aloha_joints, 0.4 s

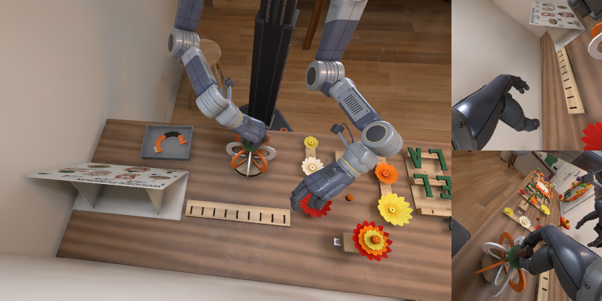R joints 4 40 -47 69 61 -78 -62, 447 72 182, 0 0 -100, -18 98 0, 18, tips 15 31 124, 25 62 125, 6 64 124, -10 40 62, -21 39 56. L joints 11 33 18 74 36 -79 -86, 613 285 242, 40 5 -92, -58 79 -21, 71, tips 15 -4 124, 24 -90 125, 6 -89 125, -10 -40 66, -21 -39 60. Torso joints 754. Base. Camera 834 150 908, -39 -18 -90, -35 94 -4
[0.192, 0.581, 0.314, 1.294, 0.623, -1.378, -1.497, 0.74, 0.015, -0.004, 0.124, 0.024, -0.090, 0.125, 0.006, -0.089, 0.125, -0.010, -0.040, 0.066, -0.021, -0.039, 0.060, 0.063, 0.693, -0.826, 1.199, 1.060, -1.370, -1.079, 0.18, 0.015, 0.031, 0.124, 0.025, 0.062, 0.125, 0.006, 0.064, 0.124, -0.010, 0.040, 0.062, -0.021, 0.039, 0.056, 0.754, 0.000, 0.000, 0.000]

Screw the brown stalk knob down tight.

[0.192, 0.585, 0.313, 1.287, 0.622, -1.376, -1.497, 0.73, 0.015, -0.004, 0.124, 0.024, -0.090, 0.125, 0.006, -0.089, 0.125, -0.010, -0.040, 0.066, -0.021, -0.039, 0.060, 0.082, 0.417, -0.817, 1.529, 0.422, -1.177, -0.186, 0.03, 0.017, 0.051, 0.118, 0.022, 0.051, 0.122, 0.006, 0.056, 0.122, -0.010, 0.041, 0.058, -0.021, 0.040, 0.053, 0.753, 0.000, 0.000, 0.000]
